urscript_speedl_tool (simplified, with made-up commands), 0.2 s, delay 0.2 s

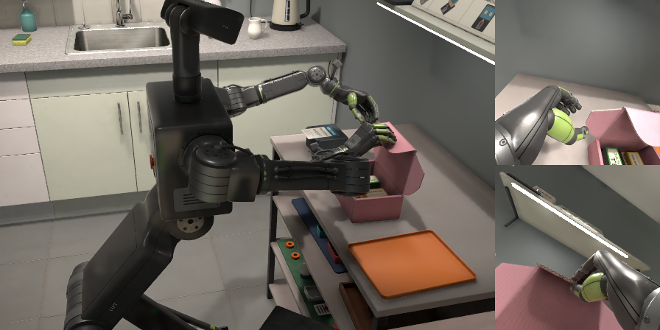R 412 682 1386, 90 23 36, 23 -97 4, 0, tips 15 38 124, 20 52 126, 4 54 125, -14 54 124, -28 50 110. L 402 713 1586, 36 61 -71, -89 0 -45, 36, tips 15 -21 125, 20 -72 126, 4 -73 126, -13 -73 122, -27 -75 109. Base. Camera 897, 1 49 87, 100 -2 0

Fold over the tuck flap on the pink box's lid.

right: speedl(in_tool([0.005, 0.005, -0.004, 0.05, 0.00, 0.02]), a=5)
right: rq_move(255)
right: set_thumb([0.000, 0.000, 0.000])
right: set_index([0.000, 0.000, 0.000])
right: set_middle([0.000, 0.000, 0.000])
right: set_ring([-0.001, 0.007, 0.003])
right: set_little([0.000, 0.000, 0.000])
left: speedl(in_tool([0.000, -0.001, -0.002, 0.00, 0.00, 0.00]), a=5)
left: rq_move(159)
left: set_thumb([0.000, 0.000, 0.000])
left: set_index([0.000, 0.000, 0.000])
left: set_middle([0.000, 0.000, 0.000])
left: set_ring([0.000, 0.000, 0.000])
left: set_little([0.000, 0.000, 0.000])
set_base([0.000, 0.000, 0.00])
